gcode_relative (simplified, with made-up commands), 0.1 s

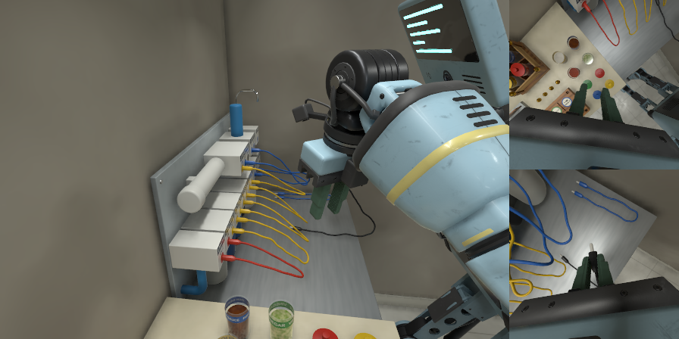R 375 -428 234, 26 -28 -93, -73 -69 0, 13. L 449 273 458, 14 -21 -97, -82 -57 0, 26. Base. Camera 496 688 693, 15 -91 -38, -99 -15 -3

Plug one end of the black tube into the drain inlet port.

T1 G91 G1 X2.8 Y-6.9 Z22.9 A-0.8 B-0.4 C2.8 S0.1
